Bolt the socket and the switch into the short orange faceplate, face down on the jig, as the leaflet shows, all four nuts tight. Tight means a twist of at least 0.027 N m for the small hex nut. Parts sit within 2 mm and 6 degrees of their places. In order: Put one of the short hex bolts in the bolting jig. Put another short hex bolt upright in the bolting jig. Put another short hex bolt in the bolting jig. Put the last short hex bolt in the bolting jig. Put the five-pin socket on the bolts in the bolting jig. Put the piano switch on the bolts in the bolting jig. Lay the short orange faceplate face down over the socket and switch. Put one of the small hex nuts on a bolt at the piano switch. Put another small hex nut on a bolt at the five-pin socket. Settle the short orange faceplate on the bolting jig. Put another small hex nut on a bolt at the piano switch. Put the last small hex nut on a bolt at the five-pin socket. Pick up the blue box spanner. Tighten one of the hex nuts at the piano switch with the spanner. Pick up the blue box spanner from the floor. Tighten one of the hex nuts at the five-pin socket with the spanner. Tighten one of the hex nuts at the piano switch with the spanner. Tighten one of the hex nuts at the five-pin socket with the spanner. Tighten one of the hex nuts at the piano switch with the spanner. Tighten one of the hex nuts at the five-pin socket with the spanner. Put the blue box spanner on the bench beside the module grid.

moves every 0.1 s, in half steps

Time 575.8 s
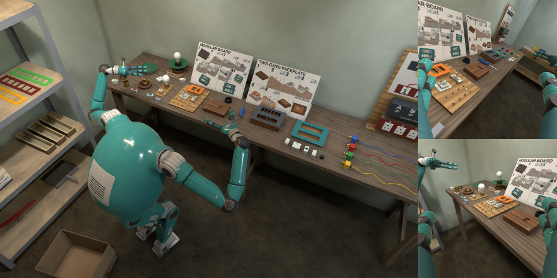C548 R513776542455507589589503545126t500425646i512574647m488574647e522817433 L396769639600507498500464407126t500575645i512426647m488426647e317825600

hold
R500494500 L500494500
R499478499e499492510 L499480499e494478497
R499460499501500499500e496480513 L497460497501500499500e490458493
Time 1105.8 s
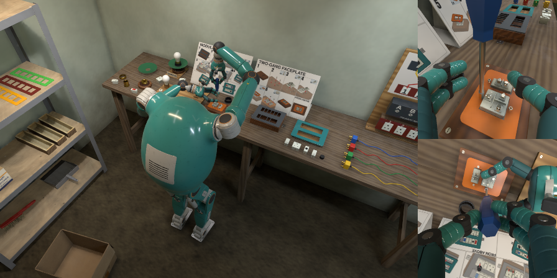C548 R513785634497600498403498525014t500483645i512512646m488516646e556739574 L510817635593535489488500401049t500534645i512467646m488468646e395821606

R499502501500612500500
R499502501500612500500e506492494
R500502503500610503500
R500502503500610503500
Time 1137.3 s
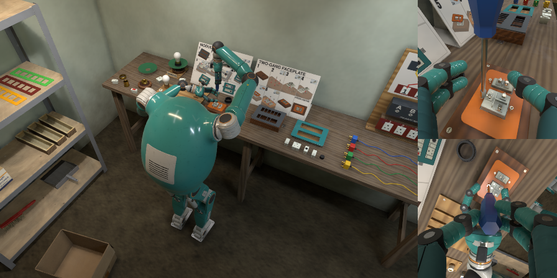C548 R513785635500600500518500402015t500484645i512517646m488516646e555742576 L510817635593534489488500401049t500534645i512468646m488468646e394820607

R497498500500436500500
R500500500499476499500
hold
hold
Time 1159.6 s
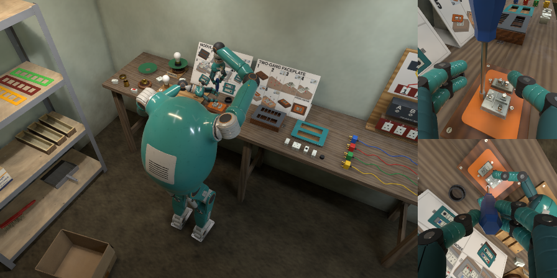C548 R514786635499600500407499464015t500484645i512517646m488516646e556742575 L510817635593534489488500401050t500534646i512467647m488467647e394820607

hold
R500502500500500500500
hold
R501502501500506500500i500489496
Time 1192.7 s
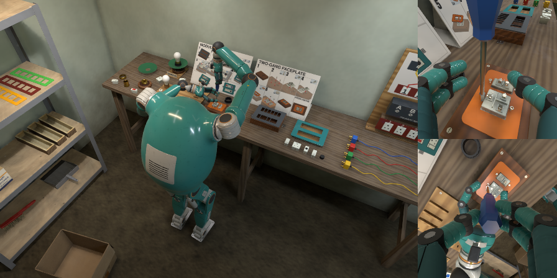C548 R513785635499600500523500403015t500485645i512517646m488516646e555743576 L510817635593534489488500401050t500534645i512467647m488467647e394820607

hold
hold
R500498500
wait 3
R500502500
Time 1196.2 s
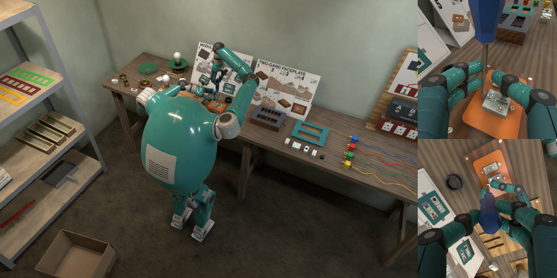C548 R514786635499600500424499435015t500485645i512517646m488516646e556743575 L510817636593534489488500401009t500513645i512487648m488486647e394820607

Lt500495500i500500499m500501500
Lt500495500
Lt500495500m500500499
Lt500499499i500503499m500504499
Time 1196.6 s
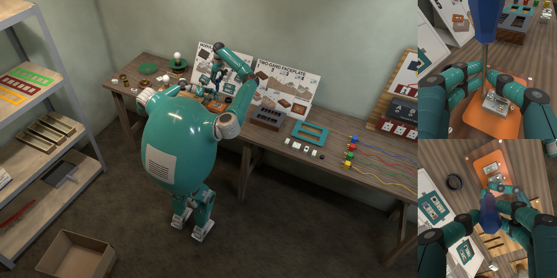C548 R514786635499600500424499435015t500485645i512517646m488516646e556743575 L510817636593534489488500401004t500507646i512487647m488486647e394820607

Lt500497498i500506498m500507498
Lt500493496i500509497m500511497
Lt500491495i500510496m500511496
hold
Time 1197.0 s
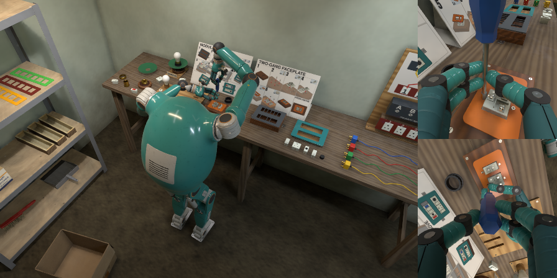C548 R514786635499600500424499435015t500485645i512517646m488516646e556743575 L510817636593534489488500401000t500506644i512489646m488488647e394820607

Lt500491496m500511496
hold
hold
R501502499500540500500
R501504499499572501500
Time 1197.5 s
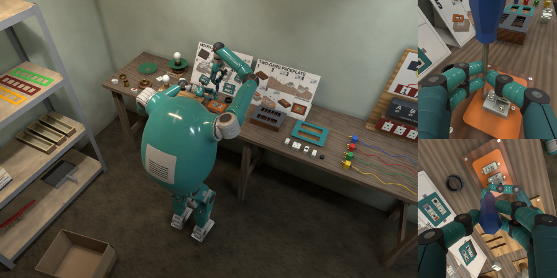C548 R514786635499600500417499445015t500485645i512517646m488516646e556743575 L510817636593534489488500401000t500506644i512489646m488488647e394820607

R501504499499554501500
Ri500490496m500495498
Rt500510496i500489496m500494498
Rt500512495i500488495m500493497
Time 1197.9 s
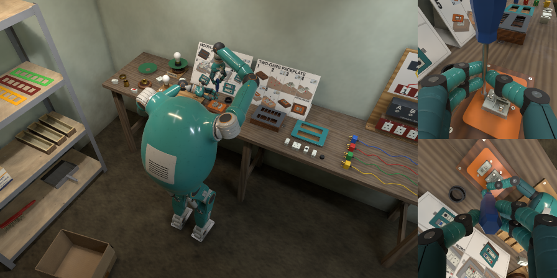C548 R514786635498600499406498466015t500485645i512517646m488515646e556743575 L510817636593535489488500401000t500506644i512489646m488488647e394820607

R503502500500506500500i500488496
R501502499500538500500
R501502499500566500500e504496498
R501502499500552500500
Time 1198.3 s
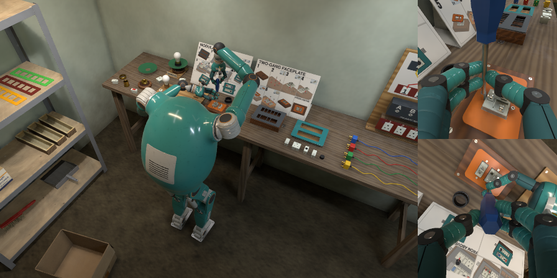C548 R514786635499600500400499492014t500485645i512517646m488515646e556743575 L510817636593534489488500401000t500505644i512489647m488488647e394820607

hold
Lt500494497i500510496m500513494
hold
R500502500500506500500
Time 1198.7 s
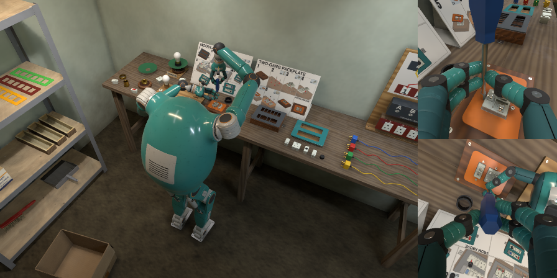C548 R514786635499600500400499501014t500485645i512517646m488515646e557743575 L510817636593535489488500401000t500505644i512489647m488487647e394820607

R499502499500540500500
R499502499500568500500
R499502499500550500500
R500502500500520500500
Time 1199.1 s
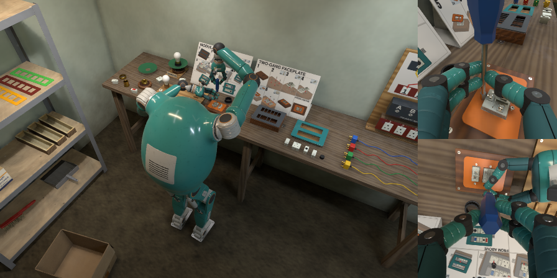C548 R514786635499600500406499533014t500485645i512517646m488515646e557743575 L510817636593535489488500401000t500505643i512489647m488487647e394820607

hold
hold
hold
hold
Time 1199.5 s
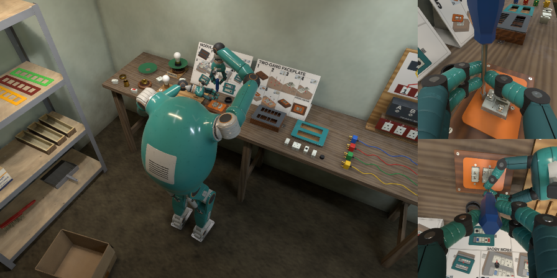C548 R514786635499600500406499535014t500485645i512517646m488515646e557743575 L510817636593534489488500401000t500505643i512489647m488487647e394820607

R500502497499538501500
R500502497499572501500e503494497 Lt500495499m500515494
R500502500500554500500
R500502500
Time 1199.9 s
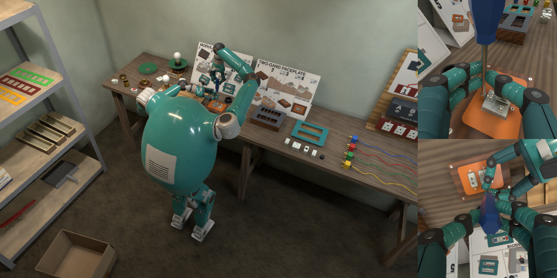C548 R514786634499600500423499564014t500485645i512517646m488515646e557742574 L510817636593534489488500401000t500505644i512490647m488487648e395820607

R500502500500504500500
hold
hold
hold
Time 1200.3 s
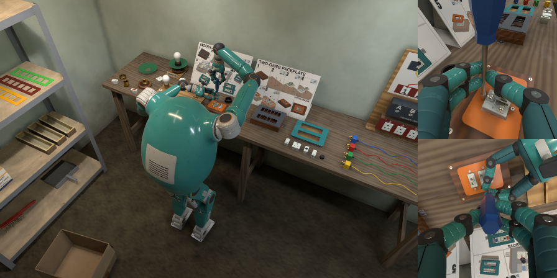C548 R514786634498600500424499566014t500485645i512517646m488515646e557742574 L510817636593534489488500401000t500505644i512490647m488487647e395820607

hold
hold
L498500496
L497500494
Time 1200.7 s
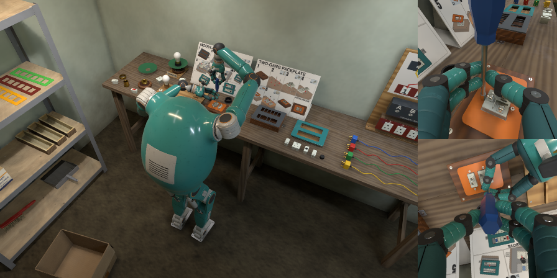C548 R514786634498600500424499566014t500485645i512517646m488515646e557742574 L511817636593534489488500401000t500505644i512490647m488487648e395820607

L497500492
L497500492
L497500492
L497500492
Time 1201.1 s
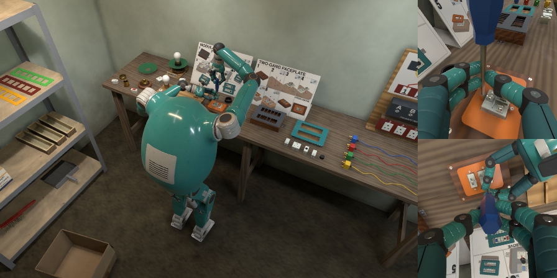C548 R514786634498600500424499565014t500485645i512517646m488515645e557742574 L510817635593534490489501401000t500504644i512489647m488486648e394820606

Lt500496498m500516493
hold
hold
Lm500517492
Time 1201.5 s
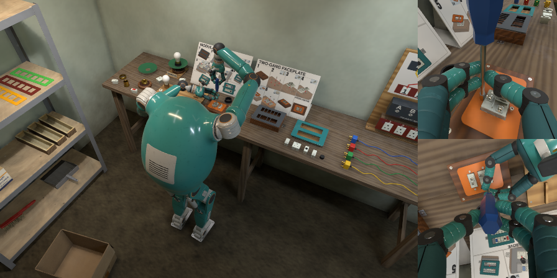C548 R514786634498600500424499565014t500485645i512517646m488515645e557742574 L510817635593534490489501401000t500504644i512489647m488486648e394820606

hold
Lt500497498
hold
R501502499500504500500
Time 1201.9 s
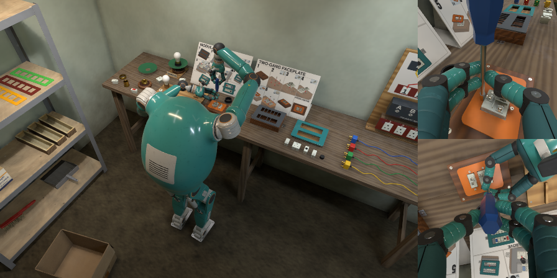C548 R514786634498600500425499566014t500485645i512517646m488515645e557742574 L510817635593534490489501401000t500505644i512489647m488486647e394820606

R501502499500534500500
R500502500500562500500
R500502500500550500500 Lt500497499
R500502500500522500500
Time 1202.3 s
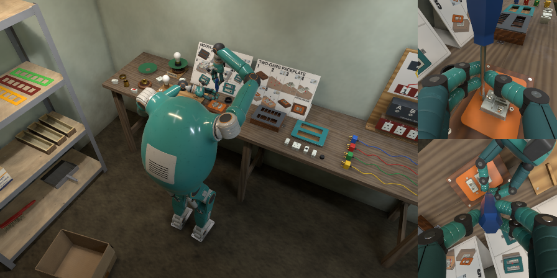C548 R513786634498600500449499586014t500485645i512517646m488515645e557742574 L511817635593534490489501401000t500504644i512489647m488486647e394821606

hold
hold
L497500497t500498499i500508496m500514494
L499500501t500499500i500503499m500506498
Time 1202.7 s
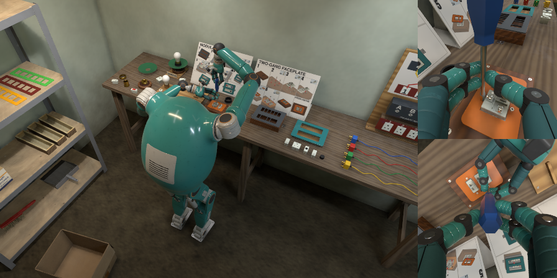C548 R513786634498600500449499586014t500485645i512517646m488515645e557742574 L511817635593534489488501401000t500505644i512490647m488486647e394820606

Ri500487495m500495499 Lt500501500i500499500m500499500
Lt500502500i500497500m500497500
Lt500503500i500496500m500496500
Lt500504500i500496500m500496500
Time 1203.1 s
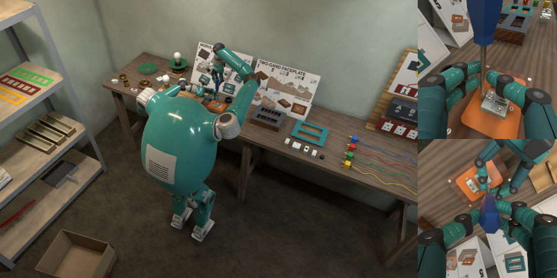C548 R513786634498600500450499586014t500485645i512517646m488515646e557742574 L510817635593534489488500401006t500507644i512486647m488483648e395820607

L499500501t500514501i500489500m500491500
Lt500522501i500482499m500484499
Lt500522501i500483500m500485499
Lt500515500m500491499
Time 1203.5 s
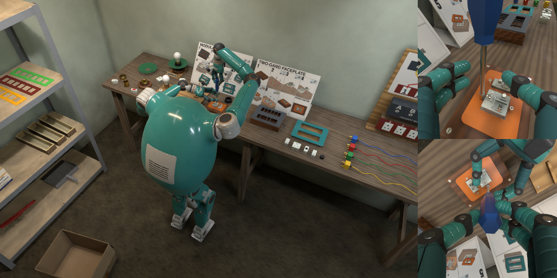C548 R514786634498600500450499586014t500485645i512517646m488515646e557742574 L510817635593534489488500401043t500529645i512470647m488468647e394820607

Li500495500
Lt500503500
R500502500500502500500
R500502500500512500500
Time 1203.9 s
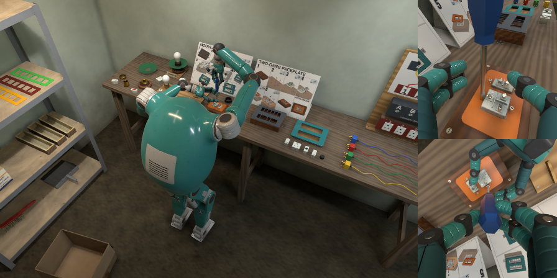C548 R513786634498600500450499587014t500485645i512517646m488515646e557742574 L510817635593534489488500401049t500533645i512467647m488467647e394820607

R500502500500520500500
R500502500500514500500
R500502500500506500500
hold
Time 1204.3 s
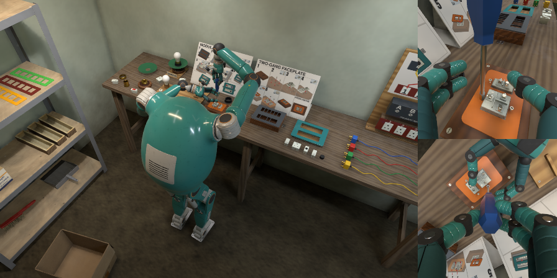C548 R513786634499600501459499591014t500485645i512517646m488515646e557742574 L510817635593534489488500401049t500534645i512467647m488467647e394820607

hold
R500502500500516500500
R500502500500530500500
R500502500500524500500
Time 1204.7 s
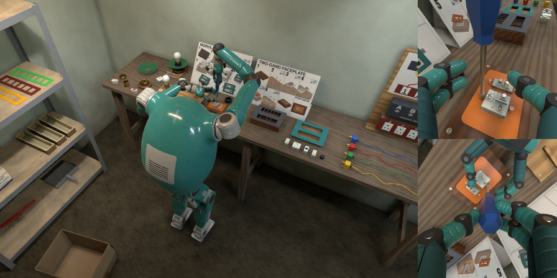C548 R513786634499600501471499596014t500485645i512517646m488515646e557742574 L510817635593534489488500401049t500534645i512467647m488467647e394820607

hold
hold
R499502499500516500500
R499502499500530500500e500492500
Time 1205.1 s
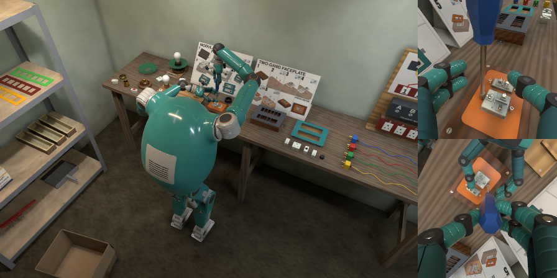C548 R513786634499600501481499598014t500485645i512517646m488515646e557742574 L510817635593534489488500401049t500534645i512467647m488467647e394820607

R500502500500524500500
hold
hold
R499502501499516501500
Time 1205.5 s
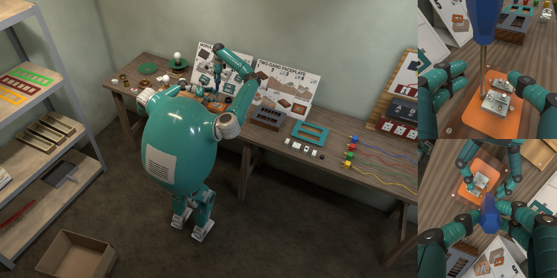C548 R513786634499600501488499599014t500485645i512517646m488515646e557741574 L510817635593534489488500401049t500534645i512467647m488467647e394820607

R499502501499530501500
R499502499500524500500
hold
hold
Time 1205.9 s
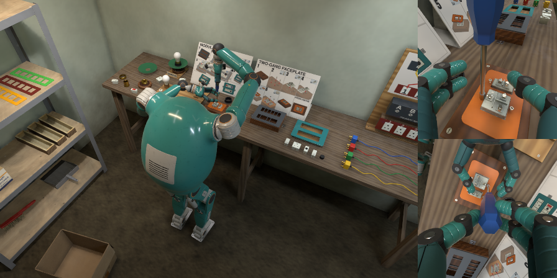C548 R513786634499600501503499600014t500485645i512517646m488515646e557741574 L510817635593534489488500401049t500534645i512467647m488467647e394820607

hold
R499502501499516501500
R499502501499530501500
R499502501500524500500
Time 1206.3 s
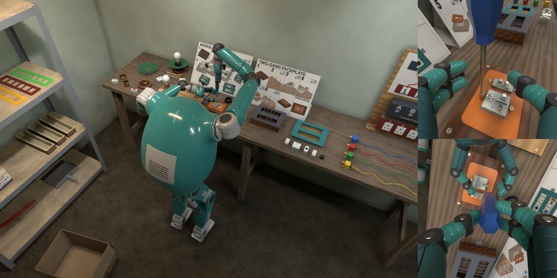C548 R513786634499600500516500599014t500485645i512517646m488515646e557741574 L510817635593534489488500401049t500534645i512467647m488467647e394820607

hold
hold
R500502500500516500500
R500502500500530500500
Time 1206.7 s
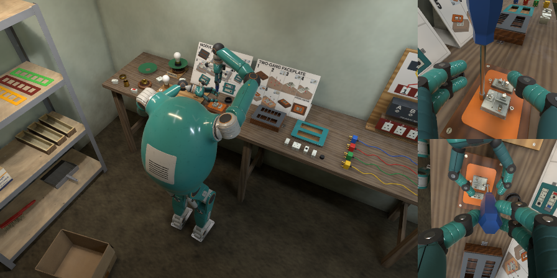C548 R513786634499600501526499597014t500485645i512517646m488515646e557741574 L510817635593534489488500401049t500534645i512467647m488467647e394820607

R500500500499524501500
hold
R497502500
hold
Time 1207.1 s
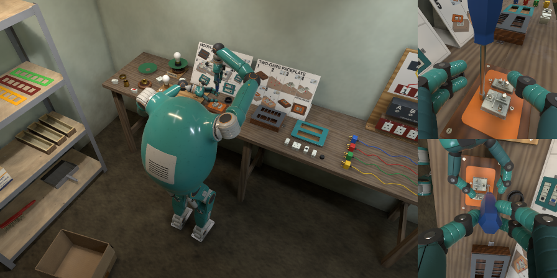C548 R513786634499600500533500594014t500485645i512517646m488515646e557741574 L510817635593534489488500401049t500534645i512467647m488467647e394820607

R500502500500502500500
R500502500500516500500
R500502500500530500500
R500502500500522500500
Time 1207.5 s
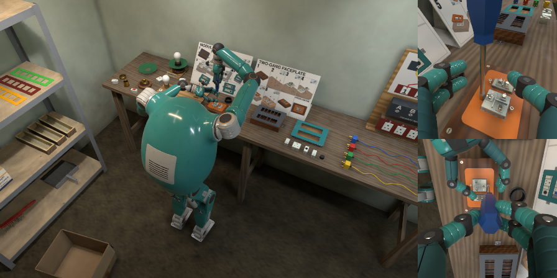C548 R513786634499600500545500589014t500485645i512517646m488515646e557741574 L510817635593534489488500401049t500534645i512467647m488467647e394820607

hold
hold
R499502501500518500500
R499500501500532500500e499492499
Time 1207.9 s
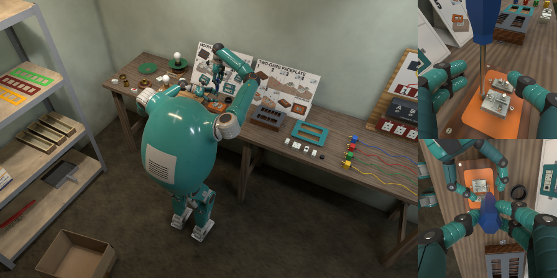C548 R513786634499600501554500584014t500485645i512517646m488515646e557741574 L510817635593534489488500401049t500534645i512467647m488467647e394820607

R500500500500524500500
hold
R500502500
hold
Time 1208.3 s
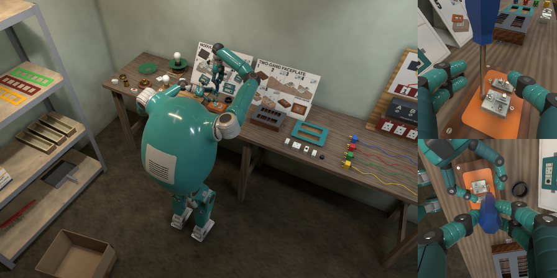C548 R513786634499600501560500580014t500485645i512517646m488515646e557740574 L510817635593534489488500401049t500534645i512467647m488467647e394820607

hold
hold
R500502500500494500500
R500502500500490500500
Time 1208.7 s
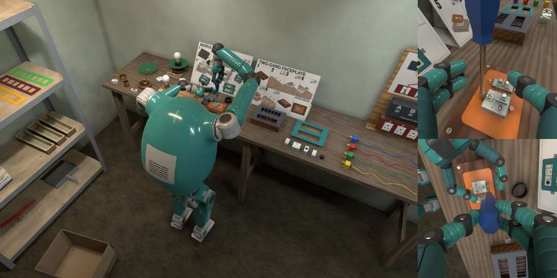C548 R513786634499600501557500582014t500485645i512517646m488515646e557740574 L510817635593534489488500401049t500534645i512467647m488467647e394820607

hold
hold
R500500500500494500500
R500500500500488500500
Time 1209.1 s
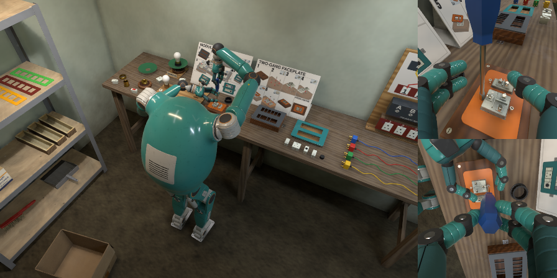C548 R513786634499600501554500584014t500485645i512517646m488515646e557740574 L510817635593534489488500401049t500534645i512467647m488467647e394820607

hold
hold
Lt500496500i500504500m500504500
Lt500495500i500505500m500505500
Li500505500m500505500
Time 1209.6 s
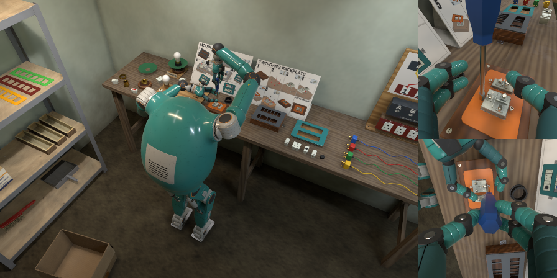C548 R513786634499600501552500586014t500485645i512517646m488515646e557740574 L510817635593534489488500401044t500531645i512469647m488469647e394820607

Lt500495500i500505500m500505500
Lt500495500i500505500m500505500
Lt500495500i500505500m500505500
Lt500495500i500505500m500505500
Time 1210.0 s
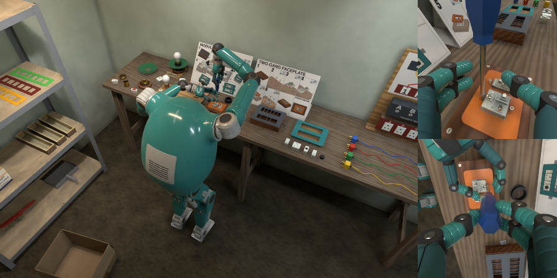C548 R513786634499600501552500586014t500485645i512517646m488515646e557740574 L510817635593534489488500401033t500525645i512475647m488475647e394820607

Lt500495500i500505500m500505500
Lt500495500i500505500m500505500
Lt500495500i500505500m500505500
Lt500495500i500505500m500505500
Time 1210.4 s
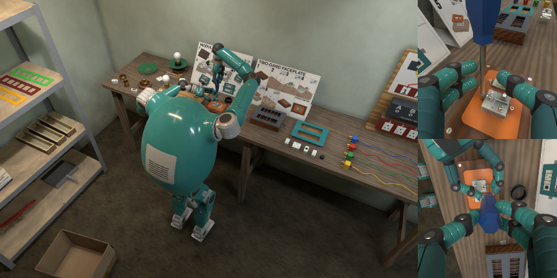C548 R513786634499600501552500586014t500485645i512517646m488515646e557740574 L510817635593534489488500401023t500520645i512480647m488480647e394820607

Lt500496500i500505500m500505500
Lt500496500i500505500m500505500
Lt500496500i500505500m500505500
Lt500496500i500505500m500501500
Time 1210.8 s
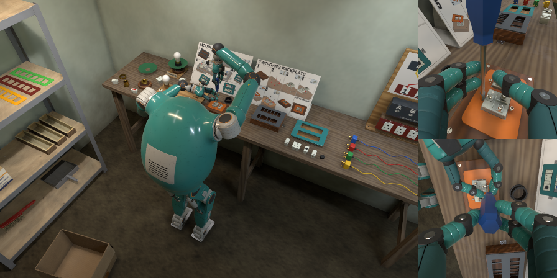C548 R513786634499600501552500586014t500485645i512517646m488515646e557740574 L510817635593534489488500401012t500514645i512486647m488485647e394820607

Lt500496500i500506499
Lt500496500i500501499
Lt500496500
Lt500496500
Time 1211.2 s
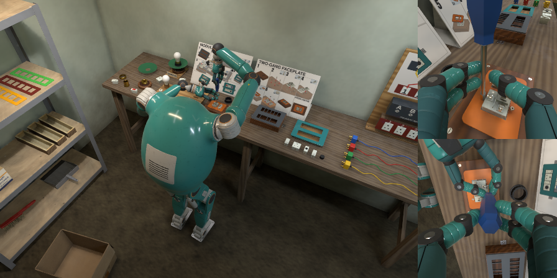C548 R513786634499600501552500586014t500485645i512517646m488515646e557740574 L510817636593534489488500401007t500510645i512487647m488485647e394820607

Lt500496501
Lt500498499i500503499m500504499
Lt500496497i500506498m500506498
Lm500506498
